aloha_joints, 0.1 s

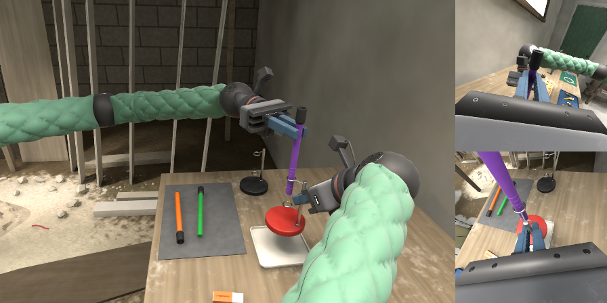R joints 91 21 -85 63 133 -77 108, 948 45 168, -25 70 -67, 94 33 0, 8. L joints 78 43 -66 92 140 -29 124, 929 76 313, 34 -94 -1, -94 -34 1, 13. Torso joints 538. Camera 663 -417 560, 22 85 -48, 97 -23 3
[1.364, 0.756, -1.154, 1.604, 2.445, -0.509, 2.173, 0.12, 1.580, 0.370, -1.477, 1.094, 2.315, -1.344, 1.892, 0.07, 0.538]

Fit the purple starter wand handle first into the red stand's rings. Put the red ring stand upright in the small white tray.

[1.336, 0.754, -1.146, 1.607, 2.441, -0.507, 2.154, 0.00, 1.578, 0.371, -1.472, 1.092, 2.321, -1.345, 1.891, 0.00, 0.538]
